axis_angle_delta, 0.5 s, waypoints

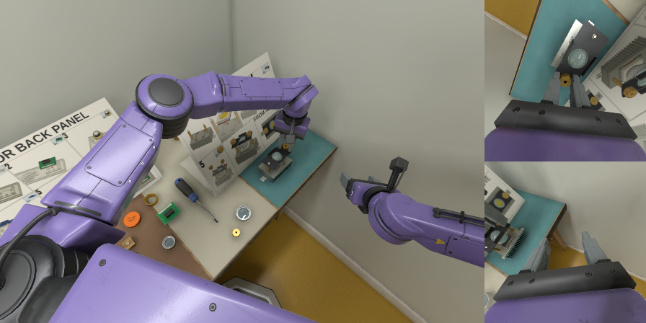R 500 -188 143, 76 10 -64, 13 -99 0, 62. L 594 25 100, 0 0 -100, 9 100 0, 23. Base. Head 18 56. Camera 118 22 674, 53 17 -83, 31 -95 0

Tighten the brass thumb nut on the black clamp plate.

right position: 0.0 0.0 0.0
left position: 0.1 0.0 0.0; rotation: 0.00 0.00 1.00 31.0; gripper: 3.8
base: 0.0 0.0 0.0
